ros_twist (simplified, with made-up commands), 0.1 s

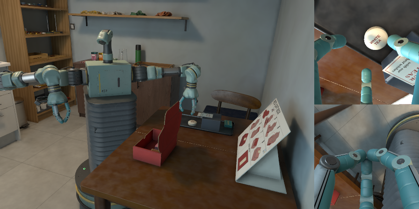R 363 -298 122, 22 13 -97, -93 34 -17, 3, tips 0 -9 146, 8 4 147, -8 5 146. L 362 441 99, -1 1 -100, -42 91 1, 68, tips 0 43 146, 36 -21 147, -36 -21 146. Base. Camera 1543 -247 620, -87 35 -34, 36 93 4

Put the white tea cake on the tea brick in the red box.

right_twist: {linear: {x: 0.000, y: 0.000, z: 0.000}, angular: {x: 0.00, y: 0.00, z: 0.00}}
right_gripper: {position: 0.003}
right_thumb: {thumb_x: 0.000, thumb_y: 0.000, thumb_z: 0.000}
right_index: {index_x: 0.000, index_y: 0.000, index_z: 0.000}
right_middle: {middle_x: 0.000, middle_y: 0.000, middle_z: 0.000}
left_twist: {linear: {x: 0.033, y: 0.053, z: -0.124}, angular: {x: 0.06, y: -0.02, z: -0.08}}
left_gripper: {position: 0.069}
left_thumb: {thumb_x: 0.000, thumb_y: 0.000, thumb_z: 0.000}
left_index: {index_x: 0.015, index_y: -0.004, index_z: 0.000}
left_middle: {middle_x: 0.000, middle_y: 0.000, middle_z: 0.000}
cmd_vel: {linear: {x: 0.000, y: 0.000}, angular: {z: 0.00}}
